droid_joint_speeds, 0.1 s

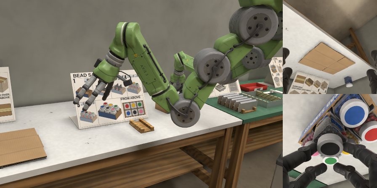R joints 9 29 10 63 132 102 103, 657 -355 122, 23 -31 -92, 81 59 1, 37, tips 19 -26 147, 18 27 147, -18 13 144, -18 -13 144. L joints 37 38 -28 135 107 165 2, 477 486 302, 39 25 -89, -41 91 8, 126, tips 18 74 147, 18 -74 147, -18 -74 147, -18 74 147. Torso joints 848. Base. Camera -175 1023 594, 60 -74 -30, -76 -64 7

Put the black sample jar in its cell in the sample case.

[0.00, 0.04, -0.13, -0.12, 0.12, -0.28, 0.18, 0.83, 0.000, 0.020, 0.001, 0.000, -0.030, -0.010, 0.000, -0.023, -0.007, 0.000, 0.022, -0.008, 0.00, 0.00, 0.00, 0.00, 0.00, 0.00, 0.00, 0.00, 0.000, 0.000, 0.000, 0.000, 0.000, 0.000, 0.000, 0.000, 0.000, 0.000, 0.000, 0.000, 0.000, 0.000, 0.000, 0.00]
